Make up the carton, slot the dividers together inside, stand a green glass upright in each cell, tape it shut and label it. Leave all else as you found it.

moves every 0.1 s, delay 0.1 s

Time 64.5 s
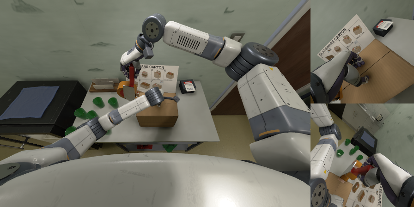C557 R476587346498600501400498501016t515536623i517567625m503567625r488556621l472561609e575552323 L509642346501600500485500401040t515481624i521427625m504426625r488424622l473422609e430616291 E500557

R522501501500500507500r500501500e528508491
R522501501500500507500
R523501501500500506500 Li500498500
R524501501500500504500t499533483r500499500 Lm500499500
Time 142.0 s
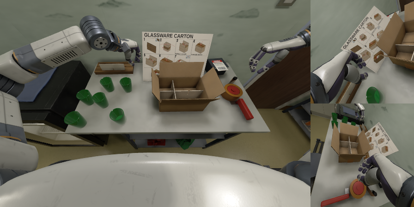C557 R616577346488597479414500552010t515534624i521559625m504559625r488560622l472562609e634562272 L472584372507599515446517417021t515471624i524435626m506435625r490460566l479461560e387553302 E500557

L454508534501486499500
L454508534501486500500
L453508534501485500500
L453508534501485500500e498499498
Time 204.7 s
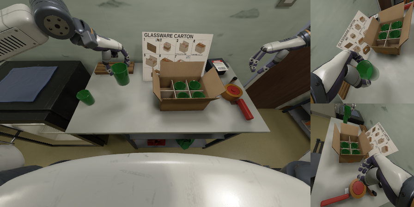C557 R616577346488597479414500552010t515534624i521559625m504559625r488560622l472562609e634562272 L465571343499600500432499426063t516494625i524415625m506416625r490458556l478458551e375539287 E500557

L555485500
L555491497e539482533
L557497494e541484531
L557500492e544486529
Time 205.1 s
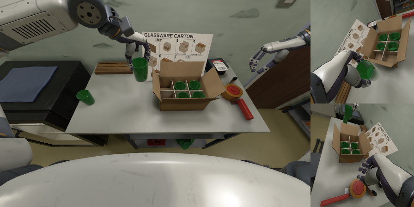C557 R616577346488597479414500552010t515534624i521559625m504559625r488560622l472562609e634562272 L488566343499600500432499426063t516494625i524415625m506416625r490458556l478458551e390532302 E500557

L557501491e546489527
L554504492e546491523
L548510493e542496519
L535523495t499479498r500499500e531506515
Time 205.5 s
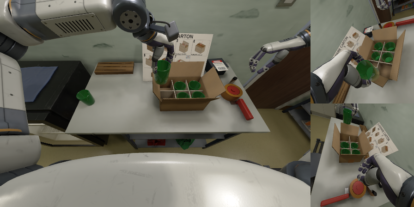C557 R616578346488597479414500552010t515534624i521559625m504559625r488560622l472562609e634562272 L510567340499600500432499426063t516494625i524415625m506416625r490458556l478458551e409527313 E500557

L521536496e518515511
L509548498e506522508
L502551499
L500534500
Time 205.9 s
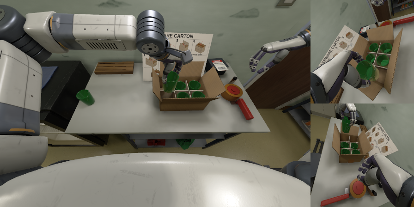C557 R616577346488597479414500552010t515534624i521559625m504559625r488560622l472562609e634562272 L518580338499600500433499426063t514494624i524416625m506416625r490457556l478458551e418531318 E500557

L500514500t502479499
hold
hold
hold
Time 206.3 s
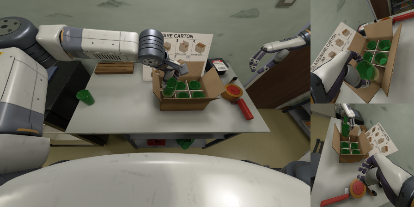C557 R616577346488597479414500552010t515534624i521559625m504559625r488560622l472562609e634562272 L519589338500600500432500426063t515494624i524416625m506416625r490457556l478458551e418536319 E500557

L499518501
L499536501
L499548500
L500545500e500524502
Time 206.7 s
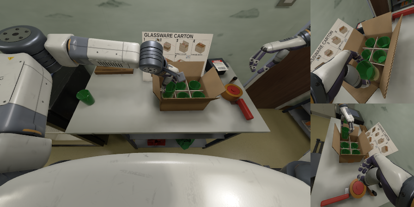C557 R616577346488597479414500552010t515534624i521559625m504559625r488560622l472562609e634562272 L518598339500600500433500426063t515494624i524416625m506416625r490457556l478458551e418541320 E500557

Re500500499 L500541500
L500535500
L500524500
L499518499
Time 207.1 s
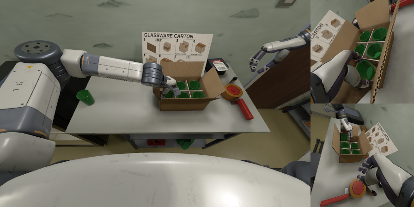C557 R616577346488597479414500552010t515534624i521559625m504559625r488560622l472562609e634562272 L518615339500600500432500426063t515494624i524416625m506416625r490457556l478458551e419550321 E500557

L500508500
hold
hold
hold
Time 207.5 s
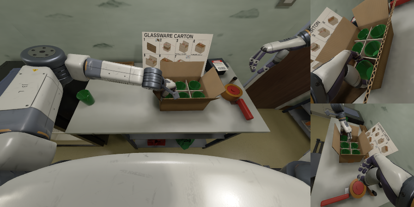C557 R616577346488597479414500552010t515534624i521559625m504559625r488560622l472562609e634562272 L518618339500600500432500426063t515494625i524416625m506416625r490457556l478458551e420553321 E500557

Lt501484500i499507500m500508499
Lt500494500i500503500m500503500
Lt500501500i500499500m500499500
Lt500503500i500497500m500497500
Li500497500m500497500
hold
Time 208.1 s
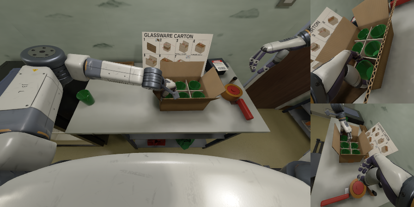C557 R616577346488597479414500552010t515534624i521559625m504559625r488560622l472562609e634562272 L518618339500600500433500426067t516496625i524414625m507415625r490457556l478458551e419553321 E500557

L499498500t499502500
L499482500t499503500
L500463500t499505499i500498500m500497500
L500450500m500498500
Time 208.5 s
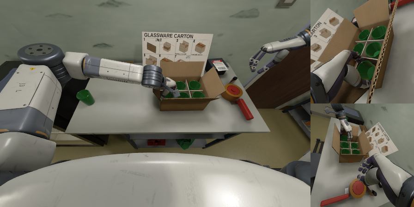C557 R616577346488597479414500552010t515534624i521559625m504559625r488560622l472562609e634562272 L518613338500600500433500426070t516498625i524412625m507413625r490457556l478458551e419552321 E500557

L500447500i500495500m500495500r500501502l500501502e495467497
L496449501t499500500m500496500r500503504e494468495
L490455502r500502506l501502505e490474493
L477466505501500501500t500499500r500501504l501503504e480481489
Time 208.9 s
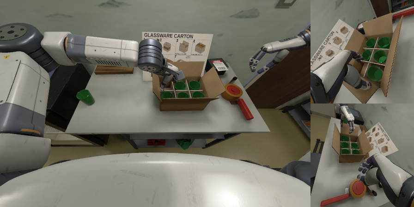C557 R616577346487597479414500552010t515534624i521559625m504559625r488560622l472562609e634562272 L517593339500600500433500426078t515501624i524407626m507408625r490459559l478459553e417539320 E500557

L465478508502500502500t500502500i500497500m500496500l501502505
L454489510503500503500r500500502l500501504
L449496511503500504500r500500502
L446499512503500504500r500500502
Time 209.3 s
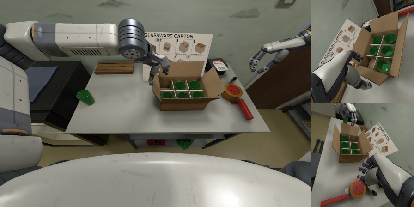C557 R616577346487597479414500552010t515534624i521559625m504559625r488560622l472562609e634562272 L502584342497600503432500426083t515502624i524404626m507404625r490459563l478461558e406534314 E500557

L446499511503500504500t500504500i500496500m500496500r500500502e459502472
L446501509502500503500r500500502e460503469
L446504507502500502500e461506466
L446509503e464510464
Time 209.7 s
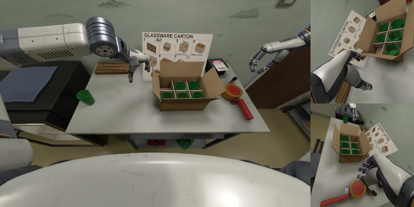C557 R616578346487597479414500552010t515534624i521559625m504559625r488560622l472562609e634562272 L480584347492599507432500426091t515506624i524400625m507400625r490460565l478461559e389536303 E500557

R500500500 L446512501501500501500
L446514499500500501500
L446514498
L446515497
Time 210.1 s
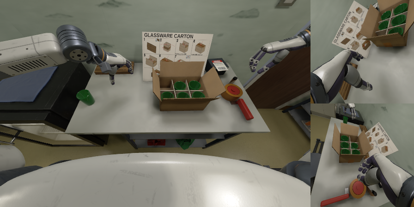C557 R616577346487597479414500552010t515534624i521559625m504559625r488560622l472562609e634562272 L458589347491599508432500426091t515507624i524400626m507400625r490459566l478461559e375541287 E500557

L446515498
L446515497
L446515498
L446516498
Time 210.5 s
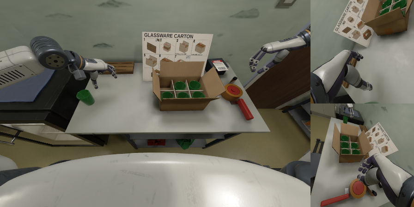C557 R616577346487597479414500552010t515534624i521559625m504559625r488560622l472562609e634562272 L436595346491599508432500426091t515507624i524400626m507400625r490459566l478461559e365546270 E500557

L447515498
L446515498
L445515498
L446515498
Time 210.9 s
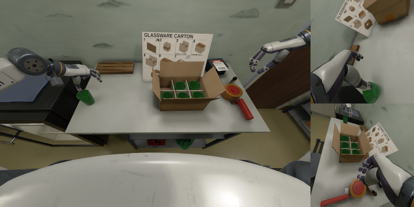C557 R616577346487597479414500552010t515534624i521559625m504559625r488560622l472562609e634562272 L414602345491599508432500426091t515507624i524400626m507400625r490459566l478461559e361549255 E500557

L450514497
L467509498
hold
L499500501
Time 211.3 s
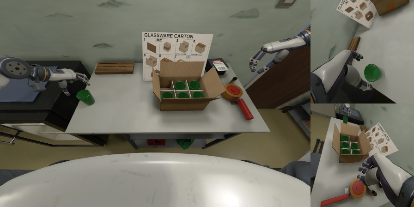C557 R616577346488597479414500552010t515534624i521559625m504559625r488560622l472562609e635562272 L397606344492599508432500426091t515507624i524400626m507400625r490459566l478461559e360550247 E500557

hold
hold
L499514500
L498529500t500496500i500504500m500504500
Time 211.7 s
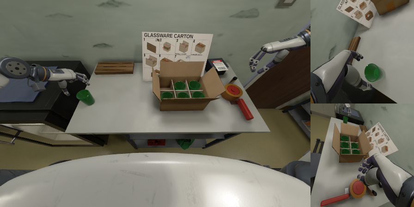C557 R616577346488597479414500552010t515534624i521559625m504559625r488560622l472562609e634562272 L397606345491599508432500426091t515507624i524400626m507400625r490459566l478461559e360550247 E500557

L498534500t500493501i499502500m500503500
L499529501t500497500i500503500m500503500
L499516500t500492501i500503500m500504500
L500507499t500501500i500501500m500501500
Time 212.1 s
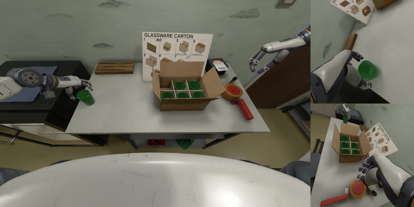C557 R616577346488597479414500552010t515534624i521559625m504559625r488560622l472562609e634562272 L397619345491599508432500426083t515502624i524404626m507403625r490459566l478461559e360551249 E500557

hold
L500500500t500497500i500505500m500506500
Lt500490500i500511500m500512500
Li500511500
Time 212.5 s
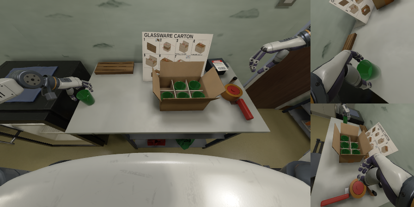C557 R616577346488597479414500552010t515534624i521559625m504559625r488560622l472562609e634562272 L396619345491599508432500426080t515501625i524406626m507406625r490459566l478461559e360551249 E500557

Lt500492500i500504500m500505500
Lt500501500i500499500m500501500
Lt500493500i500503500m500504499r500500499l501500499
Lt501484500i499508500m500508499r500500497l501500497
Lt501478498i499511499m499511498
L500496500r500500497
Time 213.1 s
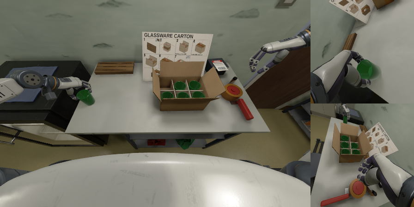C557 R616577346488597479414500552010t515534624i521559625m504559625r488560622l472562609e634562272 L396619345491599508432500426063t515493625i524414626m507415625r490460564l479461558e360551249 E500557

L500477500t501479498i499511499m500512498r500500497l501499497
L501455500t501479498
L503443500r500500497
L507445499r500500497l500500498
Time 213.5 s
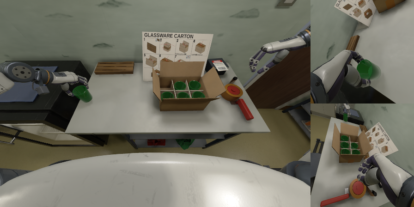C557 R616577346488597479414500552010t515534624i521559625m504559625r488560622l472562609e635562272 L397611345491599508432500426062t515493625i524415625m506416625r490460561l479460555e360550247 E500557

L516452501
L527461502
Re501500500 L540471502r500499498l500499499e502493518
L550478502e503491523
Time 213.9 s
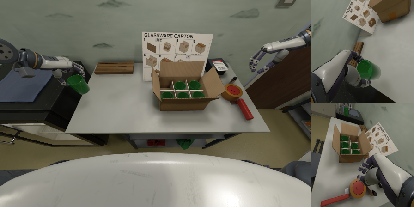C557 R616577346488597479414500552010t515534624i521559625m504559625r488560622l472562609e635562272 L405590345491599508432500426062t515493625i524415625m506416625r490460558l479460553e360549249 E500557

L554481503e505490529
L556483502r499499499l500499499e508488533
L556482503e510487536
L556482502
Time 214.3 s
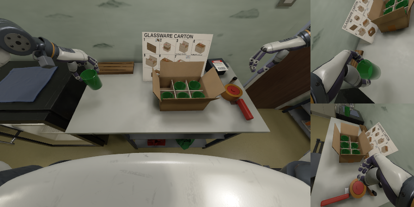C557 R616577346488597479414500552010t515534624i521559625m504559625r488560622l472562609e635562272 L426582346491599508432500426062t515493625i524415625m506416625r490458557l478459551e362545260 E500557

L555482502t500479498r500498499
L556482502
L555482503
L556481503e527478541
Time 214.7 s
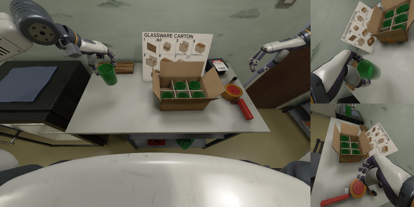C557 R616577346488597479414500552010t515534624i521559625m504559625r488560622l472562609e635562272 L449575347491599508432500426062t515493625i524415625m506416625r490457556l478458551e369539276 E500557

L555481503
L555482502
L556486505
L555490509
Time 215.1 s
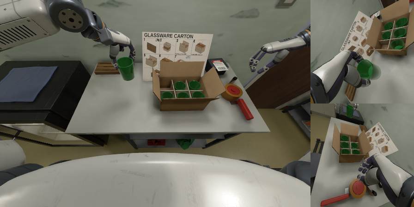C557 R616577346488597479414500552010t515534624i521559625m504559625r488560622l472562609e634562272 L471568348491599508432500426062t515493625i524415625m506416625r490457556l478458551e381531293 E500557

L555495513e545485534
L555499516e547487531
L555500517e550491529
L555502517e552495527
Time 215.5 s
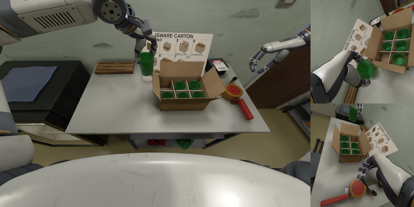C557 R616577346488597479414500552010t515534624i521559625m504559625r488560622l472562609e634562272 L494566353491599508432499426062t515493625i524415625m506416625r490457556l478458551e399525307 E500557

L552504516e548498522
L547509515e545501518
L534522511e531508513
L520537507
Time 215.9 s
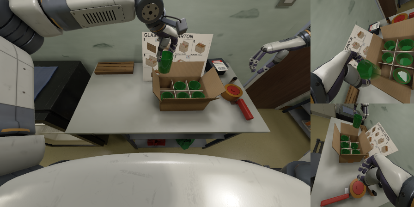C557 R616578346488597479414500552010t515534624i521559625m504559625r488560622l472562609e634562272 L514569360491599508432499426062t515493625i524415625m506416625r490457556l478458551e419524317 E500557

L507548503
L501551500
L499534499
L500514499
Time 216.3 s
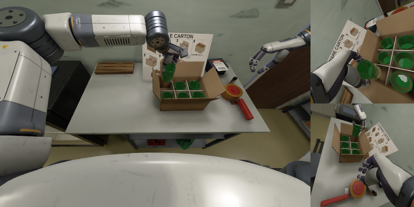C557 R616577346488597479414500552010t515534624i521559625m504559625r488560622l472562609e635562272 L518588361491599508432499426062t515493625i524415625m506416625r490457556l478458551e425532320 E500557

hold
L500499499
hold
hold
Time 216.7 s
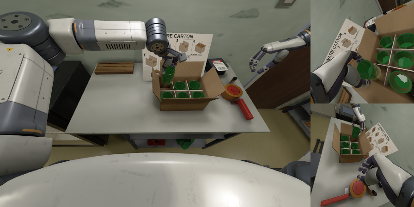C557 R616577346488597479414500552010t515534624i521559625m504559625r488560622l472562609e634562272 L518589361491599508432500426062t515493625i524415625m506416625r490457556l478458551e424535321 E500557

hold
L500499501
hold
L500499500
hold
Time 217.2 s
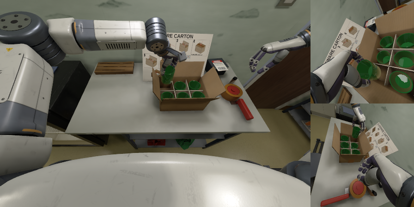C557 R616577346488597479414500552010t515534624i521559625m504559625r488560622l472562609e634562272 L518589361491599508432500426062t515493625i524415625m506416625r490457556l478458551e424535321 E500557

hold
hold
L498517500e500506501
L498536500e499514502
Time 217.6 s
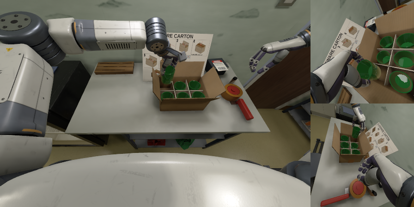C557 R616577346488597479414500552010t515534624i521559625m504559625r488560622l472562609e634562272 L518589361491599508432500426062t515493625i524415625m506416625r490457556l478458551e424535321 E500557

L498548500
L499546500
L500541500
L500535500
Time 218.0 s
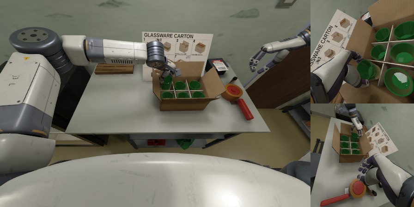C557 R616577346488597479414500552010t515534624i521559625m504559625r488560622l472562609e634562272 L517608361491599508432500426062t515493625i524415625m506416625r490457556l478458551e424542322 E500557

L500525500
L499518500
L499510501
hold
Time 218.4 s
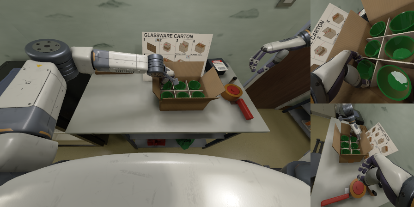C557 R616577346488597479414500552010t515534624i521559625m504559625r488560622l472562609e634562273 L517617361491599508432500427062t515493625i524415625m507416625r490457556l478458551e425550323 E500557

L499501502
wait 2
Lt501489500i500505500m500505500
Lt499500500i500501500m500501500
Lt500502500i500498500m500498500
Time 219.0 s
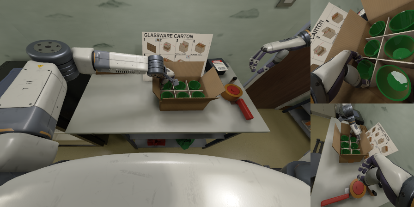C557 R616577346488597479414500552010t515534624i521559625m504559625r488560622l472562609e634562272 L517617361491599509432500427063t515493625i524415625m507416625r490457556l478458551e425550323 E500557

Lt500503500i500496500m500496500
hold
hold
Lt499503500
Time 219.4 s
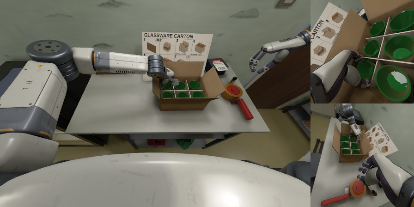C557 R616577346488597479414500552010t515534624i521559625m504559625r488560622l472562609e634562272 L517617361491599508432500426066t516495625i524412625m507415626r490457556l478458551e425550323 E500557

L499501502m499496500
Re500500500 L499491502t498504499m499496499e499490500
L499472502m499495499e498480499
L499454502t497507499i500498500m499494499e497472498
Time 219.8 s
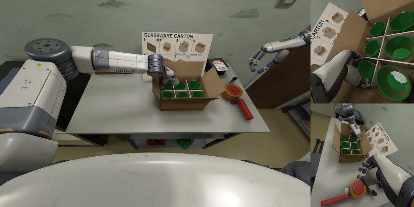C557 R616577346488597479414500552010t515534624i521559625m504559625r488560622l472562609e634562272 L517616361491599508432500426068t516496625i524411625m507414625r490457556l478458551e425549322 E500557

L499444501e495468496
L499443499t500502500i499496500m500496500r500502504l500500502e498469496
L500442499t501499500m500498501r500501503l500501503e499470495
L501455500r500502507l501502506e498476495
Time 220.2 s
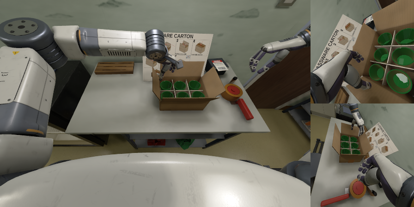C557 R616577346488597479414500552010t515534624i521559625m504559625r488560622l472562609e635562272 L517594361491599508432500426078t514501624i524408625m506407625r490458557l478459552e424538321 E500557

L500476500i500499500r500500504
Lr500500504l500500503
L500500500r500500502l500500502
Lr500500502l500500502
hold
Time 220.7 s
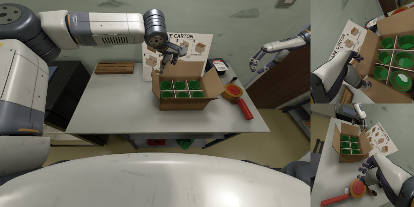C557 R616577346488597479414500552010t515534624i521559625m504559625r488560622l472562609e635562272 L517585361491599508432500426078t515500624i524407625m506407625r490458564l478460558e424531320 E500557

Lr500501501
Lr500501501
L501501500
Lr500501501
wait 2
R500499500 L500499500l500501501
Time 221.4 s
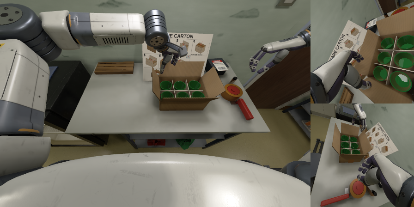C557 R616577346488597479414500552010t515534624i521559625m504559625r488560622l472562609e634562272 L517585361491599508432500426078t515500624i524407625m506407625r490460566l478460559e424531320 E500557

R500495500e500495500 L500495500e500495500
R500489500e500488500 L500489500e500489500
R500483500e500482499 L500482500e500482500
R500478499e500479500 L500478499e500479500
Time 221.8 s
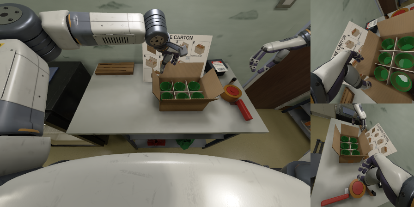C557 R616577346488597479414500552010t515534624i521559625m504559625r488560622l472562609e634563272 L517585361491599508432500426078t515500624i524407625m506407625r490460566l478461560e424532320 E500557

R500473500e500477501 L500473500e500476500
R500473500e499477502 L500474500e500476500
R500475500e500477501 L500475500e500476500
R500477500e500477500 L500477500e500477500
